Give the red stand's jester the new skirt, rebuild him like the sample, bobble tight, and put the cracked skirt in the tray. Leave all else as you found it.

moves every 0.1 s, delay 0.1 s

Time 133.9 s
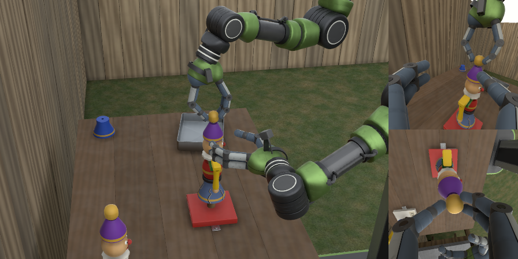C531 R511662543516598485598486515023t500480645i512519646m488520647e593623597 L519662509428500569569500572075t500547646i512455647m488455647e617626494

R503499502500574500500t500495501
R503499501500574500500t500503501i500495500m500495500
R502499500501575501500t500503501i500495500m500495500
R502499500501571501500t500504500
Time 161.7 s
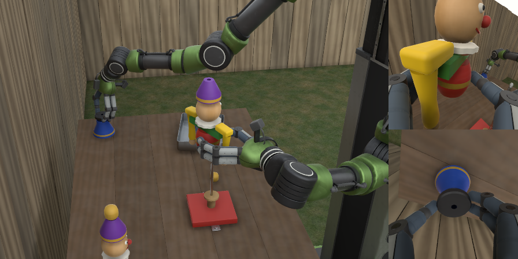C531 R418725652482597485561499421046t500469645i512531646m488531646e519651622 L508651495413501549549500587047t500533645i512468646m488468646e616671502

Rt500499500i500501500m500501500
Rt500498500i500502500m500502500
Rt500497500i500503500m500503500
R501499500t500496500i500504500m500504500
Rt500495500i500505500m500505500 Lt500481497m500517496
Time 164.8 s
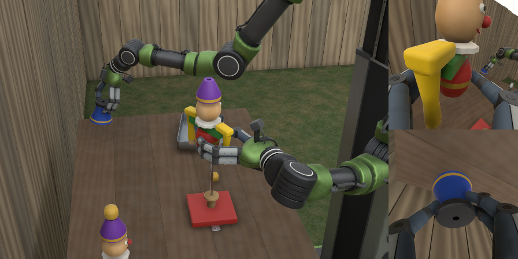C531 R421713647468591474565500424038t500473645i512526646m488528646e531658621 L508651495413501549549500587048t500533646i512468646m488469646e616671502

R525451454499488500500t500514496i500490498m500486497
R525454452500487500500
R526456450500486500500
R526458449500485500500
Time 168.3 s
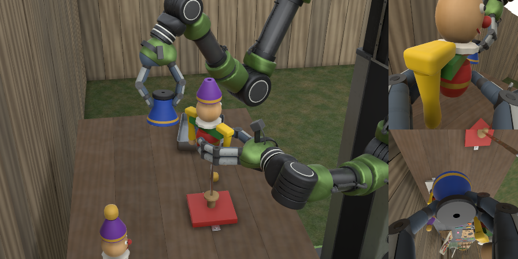C531 R480645529507591460598500519037t500473645i512526646m488528647e539661583 L508651495413500549549500587048t500533646i512468646m488469646e616671502

hold
hold
hold
R501504501502500499500
R500511501504500499500
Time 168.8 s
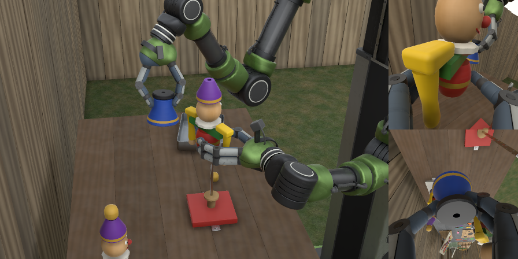C531 R480645529507591460598500519037t500473645i512526646m488528647e539661584 L508651495413500549549500587048t500533645i512468646m488468646e616671502

R499522500509500498500
R498531500512500498500
R498540502512500499500
R498547505509500499500
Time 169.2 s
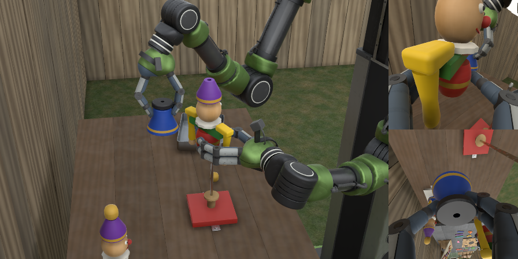C531 R479653529510595469598496518037t500473645i512526646m488528647e541662583 L508651495413500549549500587048t500533645i512468646m488468646e616671502

R498554510
R497560513502500500500
R497564515
R497566515
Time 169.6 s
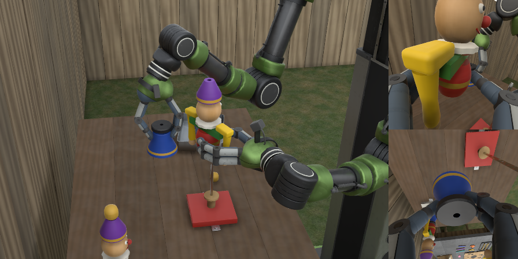C531 R478673532511596475598494518037t500473645i512526646m488528647e548665587 L508651495413500549549500587048t500533645i512468646m488468646e616671502

R497566515
R497566515
R497565515
R497565514
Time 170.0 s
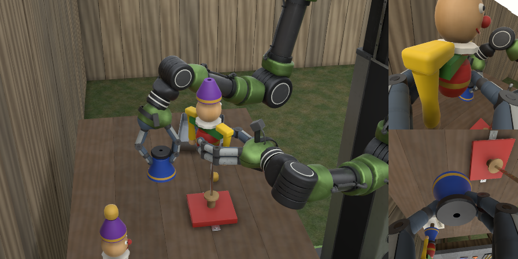C531 R476696537511596475598494518037t500473645i512526646m488528647e557669595 L508651495413500549549500587048t500533645i512468646m488468646e616671502

R497562513m500485496
R498558512
R499551508
R500545505
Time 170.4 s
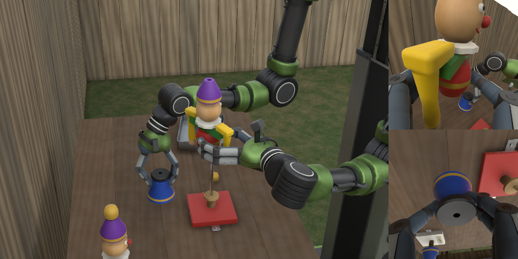C531 R475717542511596475598494518037t500473645i512526646m488528647e562670599 L508651495413500549549500587048t500533645i512468646m488468646e616671502

R501534502
R501525501
R501516501
R501511501t500510498i500493498m500489497
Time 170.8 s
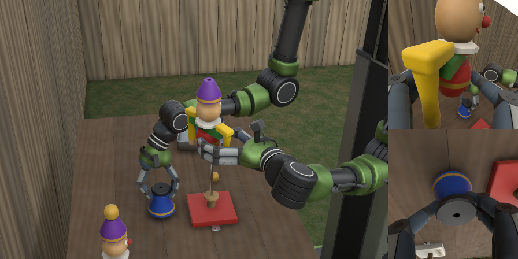C531 R475729542511596475598494518037t500473645i512526646m488528647e563670599 L508651495413500549549500587048t500533645i512468646m488468646e616671502

Rt500503499i500498499m500496499
R501502500t500499500i500501500m500501500
Rt500498500i500502500m500502500
Rt500497500i500503500m500503500
Rt500496500i500504500m500504500
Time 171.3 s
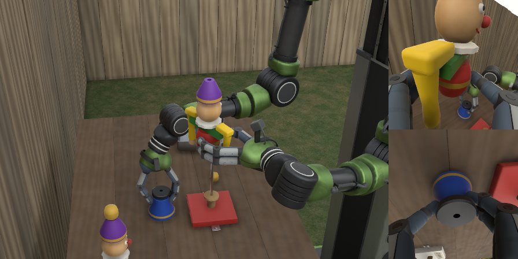C531 R475732542510596475598494518041t500471645i512527646m488530647e563670599 L508651495413500549549500587048t500533645i512468646m488468646e616671502

Rt500489500i500512500m500510500
Rt500491500i500510500m500508500
hold
hold
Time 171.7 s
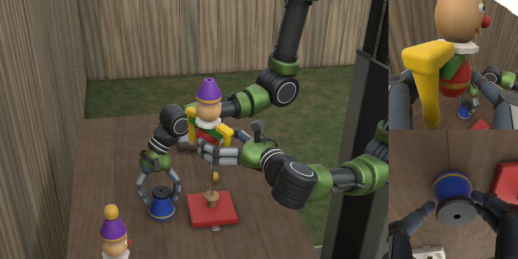C531 R475732542510596475598494518059t500462645i512537646m488538647e563670599 L508651495413500549549500587048t500533645i512468646m488468646e616671502

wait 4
R500498501
R501494502501500502500
R501489503501500504500t500504501i500496500m500496500
R502485504502500505500t500507500i500493500m500493500
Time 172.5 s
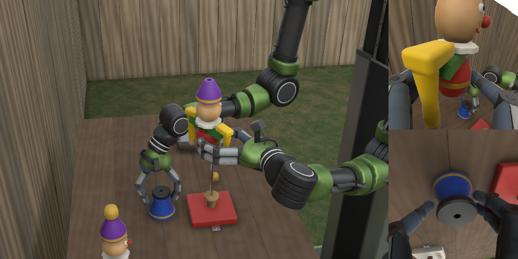C531 R475731542510596475598495518062t500460645i512539646m488539647e563670599 L508651495413500549549500587048t500533645i512468646m488468646e616671502

R502484504502501505500t500505500i500497500m500496500
R501489504i500498500m500497500
R501494502t500505500i500495500m500495500
Ri500495500
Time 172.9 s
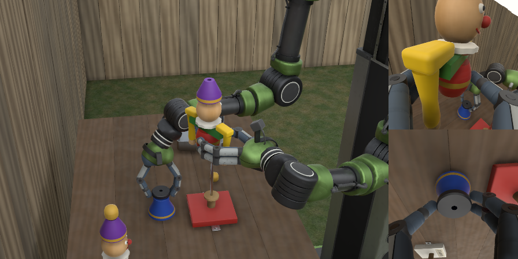C531 R475727544504597478598499517052t500466645i512534646m488534647e566671600 L508651495413500549549500587048t500533645i512468646m488468646e616671502

Rm500495500
R501498499t500503500i500498500m500498500
R501496497t500509498i500494499m500493499
R501496495t500515496i500490498m500489497
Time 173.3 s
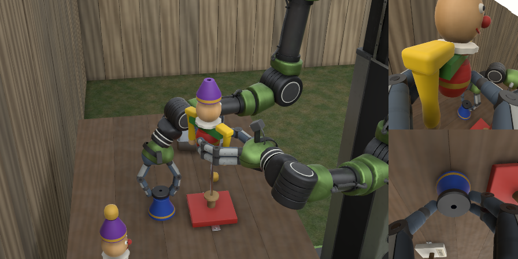C531 R475726544504597478599500517048t500467646i512532647m488532647e566671600 L508652495413500549549500587048t500533645i512468646m488468646e616671502

R500496494t500516496i500488498m500487497
R500498495i500487497m500486497
hold
hold
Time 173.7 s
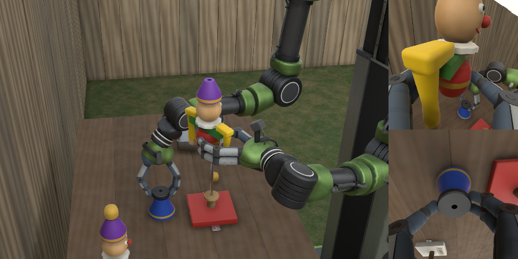C531 R475725542504597478599500517046t500469645i512531647m488532647e565671600 L508651495413500549549500587048t500533645i512468646m488468646e616671502

hold
R502500501
R502501501501499499500
R502502501
R501503500502500499500t500511497i500491498m500490498
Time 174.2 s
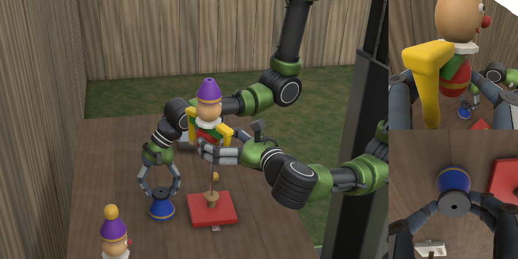C531 R475725542505598478598499518046t500469645i512531646m488532647e565671600 L508651495413500549549500587048t500533645i512468646m488468646e616671502

Rt500504499i500497499m500497499
R501501500t500499500i500501500m500501500
Rt500498500i500502500m500502500
Rt500497500i500503500m500503500
Rt500496500i500504500m500504500
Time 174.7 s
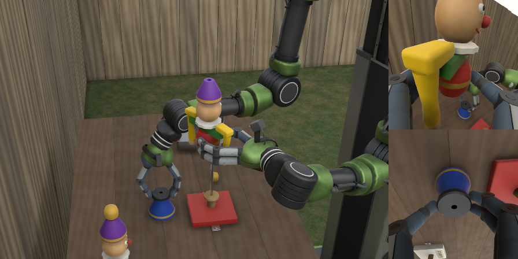C531 R475726542505598480598498517049t500467645i512533646m488533647e565670599 L508651495413500549549500587048t500533645i512468646m488468646e616671502

Rt500494500i500505500m500505500
Rm500503500
R501499501t500497501i500502500
hold
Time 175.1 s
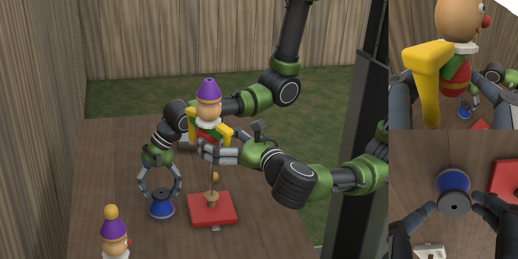C531 R475726542505598480598498517059t500462645i512537646m488538647e565671599 L508651495413500549549500587048t500533645i512468646m488468646e616671502

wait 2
R501500500499500500500
R501501501497500500500
R501504501495500500500
R500508502491499499500
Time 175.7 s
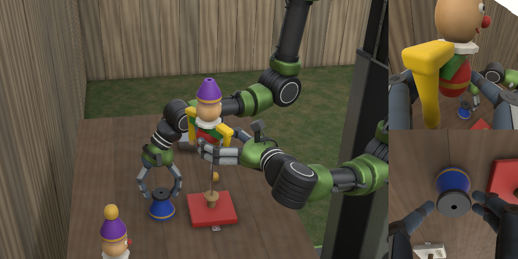C531 R475727542505598479598498517060t500461646i512538646m488538647e565671599 L508651495413500549549500587048t500533645i512468646m488468646e616671502

R500512502488499499500t500504500i500496500m500496500
R500511502488499499500t500512500i500488500m500488500
R501509502490500500500t500512500m500488500
Rt500502500i500499500m500499500
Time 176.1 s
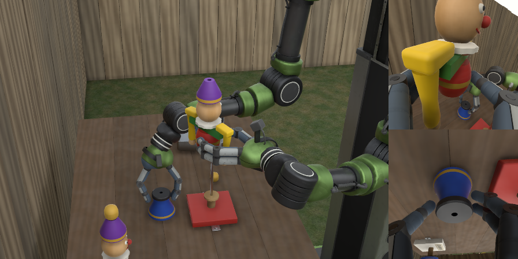C531 R475730542507594468598499519053t500464646i512534646m488535647e567671601 L508651495413500549549500587048t500533645i512468646m488468646e616671502

Rt500507498i500495499m500495499
Rt500512496i500492498m500491498
Rt500517495i500487497m500486497
hold
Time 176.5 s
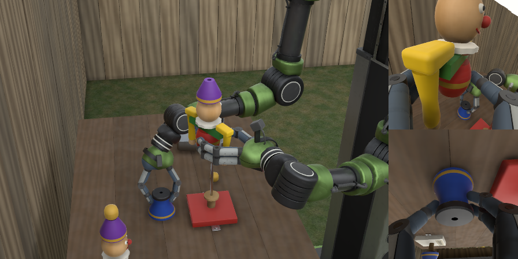C531 R475731542507593463598500518040t500472645i512528646m488528646e567671602 L508651495413500549549500587048t500533645i512468646m488468646e616671502

Ri500488497
R501495500
R501490500
R501481500
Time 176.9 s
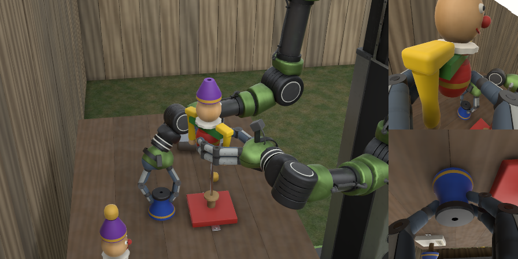C531 R475731542507593463598500518038t500473645i512527646m488528647e567671602 L508651495413500549549500587048t500533645i512468646m488468646e616671502

R500474500
R501474501501500500500
R501480500
R501488500
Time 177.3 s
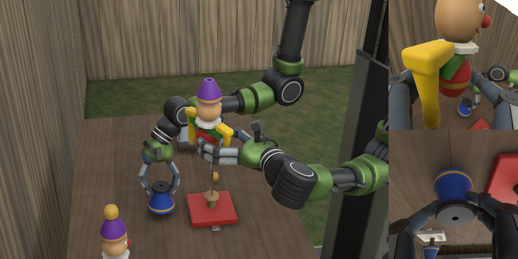C531 R475724542506593463598500518038t500473645i512527646m488528647e568671602 L508651495413500549549500587048t500533645i512468646m488468646e616671502

hold
hold
hold
R500493500
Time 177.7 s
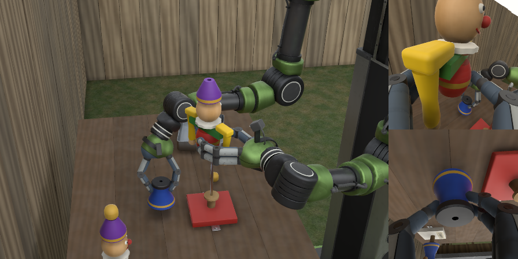C531 R475721542507593464598500518038t500473645i512527646m488528647e568671602 L508651495413500549549500587048t500533645i512468646m488468646e616671502

R500486500501500499500
R500473499502500499500
R501462497504500499500
R502450494
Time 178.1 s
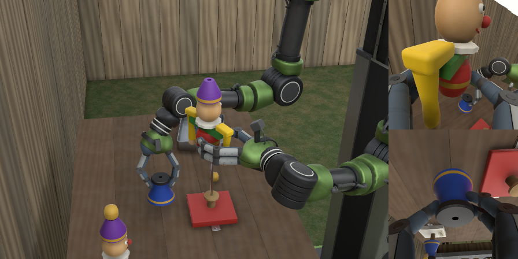C531 R475716542507593465598499518038t500473645i512527646m488528647e567671601 L508651495413500549549500587048t500533645i512468646m488468646e616671502

R503443493503500499500
R504439491
R505437490
R505436488
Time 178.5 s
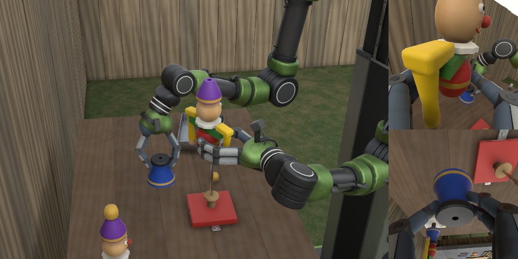C531 R476697539508594468598498518038t500473645i512527646m488528647e563670599 L508651495413500549549500587048t500533645i512468646m488468646e616671502

R505436489
R505436489
R505436489
R506436488
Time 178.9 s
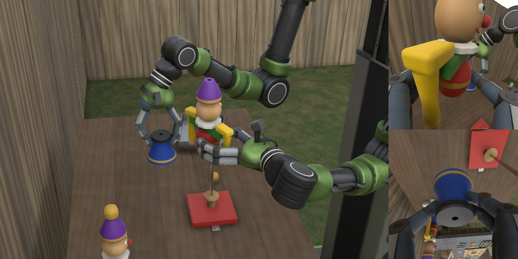C531 R477675535508594468598498518038t500473645i512527646m488528647e555668594 L508651495413500549549500587048t500533645i512468646m488468646e616671502

R506437488
R506441489
R505447491
R504458493500499500500
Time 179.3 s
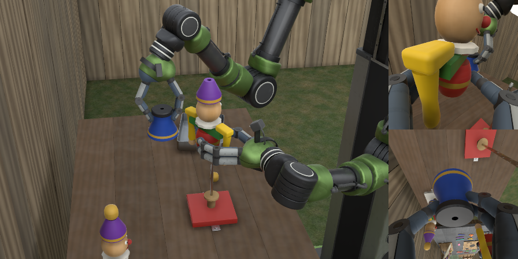C531 R479654531508594468598498518038t500473645i512527646m488528647e544664585 L508651495413500549549500587048t500533645i512468646m488468646e616671502

R503471496
R502484499i500489498m500487497
hold
hold
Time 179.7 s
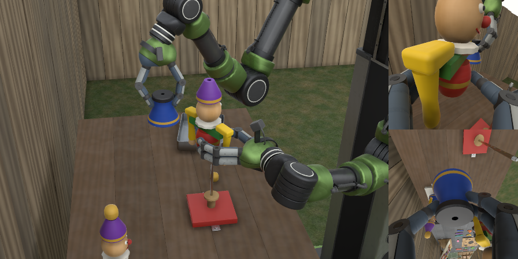C531 R480645529508595468598498519038t500473645i512527646m488528647e537659580 L508651495413500549549500587048t500533645i512468646m488468646e616671502

hold
hold
L500499500 B499500499
L500499498 B498501497
L499499496500499500500 B496501495
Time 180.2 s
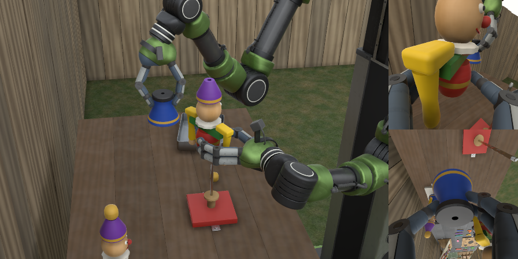C531 R480645529508595468598498519038t500473645i512527646m488528647e537659580 L508652495413500549549500587048t500533645i512468646m488468646e616671502

L499499494500498500500 B494502493
L498499492 B492502491
L497498491500497500500 B491503489
L496498489500497500500 B490503487
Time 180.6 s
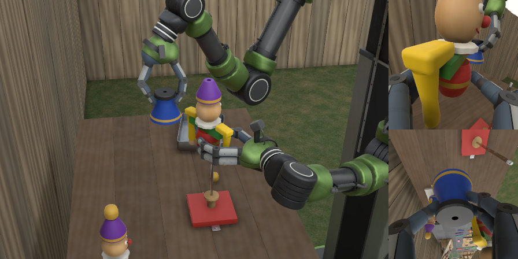C531 R481645532508594468599498517038t500473645i512527646m488528647e540659582 L508652495413501549549500587048t500533645i512468646m488468646e617671501

L495499487500496500500 B489504486
L495499485500496500500 B487504485
L495499484500496500500 B486505483
L494499483500496501500 B485505482
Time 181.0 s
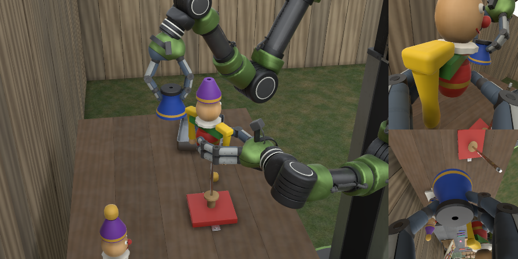C531 R485645538507594468599497513038t500473645i512527646m488528647e546659585 L508652496413501549549500587048t500533645i512468646m488468646e617671501

L494499483500495501500 B485505481
L493499481500495500500 B484505481
L493499481499495500500 B484505480
L492499481499495500500 B484506480
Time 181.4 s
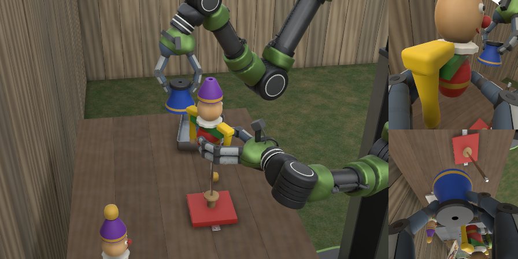C531 R491645546505594468600498508038t500473645i512527646m488528647e554659589 L509652496413500550550500587048t500533645i512468646m488468646e619671500

L493498481500495500500 B484506480
R501499500 L493499481500495500500 B484505480
L493499481500495500500 B485505481
L493499483500496500500 B485505482
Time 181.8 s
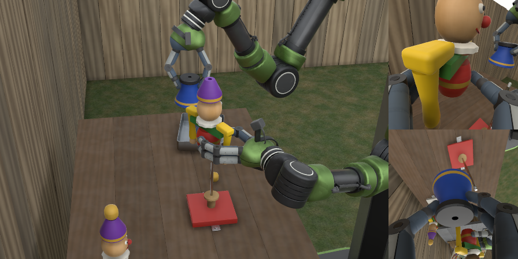C531 R497645553503595467600498502038t500473645i512527646m488528647e562659594 L509651496413500550550500587048t500533645i512468646m488468646e620670498

L493498484500496500500 B486505482
L494499484500496500500 B487504483
L495499486500496500500 B488504485
Rt500513497m500487496 L495499487500496500500 B489504487
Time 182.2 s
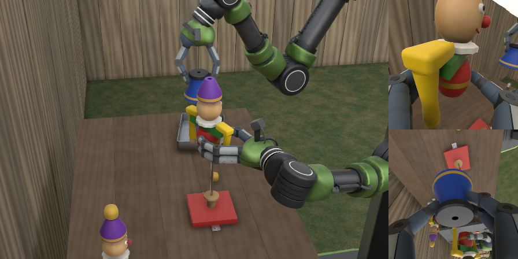C531 R503645560501594467600498496038t500473645i512527646m488528647e570659597 L508651496413500550550500587048t500533645i512468646m488468646e620670497

L496499489500497500500 B490503488
L497499490500497500500 B492502490
L497499492 B493502492
L498499495 B495502494
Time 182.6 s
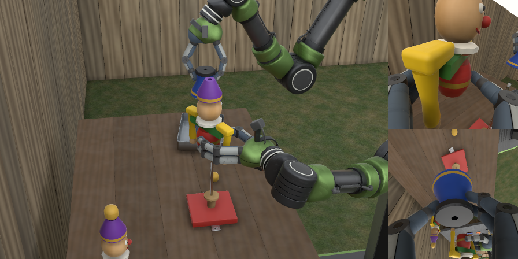C531 R507645564500595467600498493038t500472645i512526646m488527646e576659599 L509652496413500550550500587048t500533645i512468646m488468646e621670496

L499499496500499500500 B497501495
L500499498t500484495
hold
hold
